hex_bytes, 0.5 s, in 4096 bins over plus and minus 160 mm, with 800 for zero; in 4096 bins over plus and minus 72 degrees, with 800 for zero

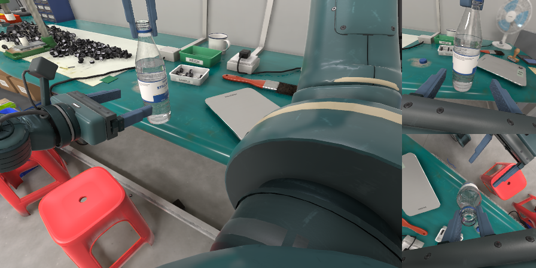R -114 96 425, 0 100 1, -93 1 -37, 28. L -150 216 347, 53 21 82, 82 8 -56, 86. Camera 341, 0 66 75, 100 0 0

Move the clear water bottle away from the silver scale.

94A9867FB7FB8027C7CD88087EC8A687386277837D
